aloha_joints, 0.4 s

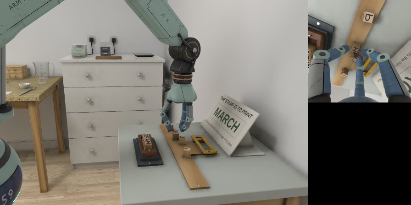R joints -32 38 87 -7 48 28, 459 298 54, 0 0 -100, 99 14 0, 23, tips 0 -35 147, 10 6 147, -10 6 146. Torso joints 239. Base. Camera 428 -441 351, -7 96 -28, 100 8 2
[-0.554, 0.668, 1.511, -0.119, 0.829, 0.488, 0.16, 0.000, -0.035, 0.147, 0.010, 0.006, 0.147, -0.010, 0.006, 0.146, 0.239, 0.000, 0.000, 0.000]

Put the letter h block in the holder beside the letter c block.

[-0.550, 0.700, 1.513, -0.122, 0.794, 0.498, 0.17, 0.000, -0.035, 0.147, 0.010, 0.006, 0.147, -0.010, 0.006, 0.146, 0.239, 0.000, 0.000, 0.000]
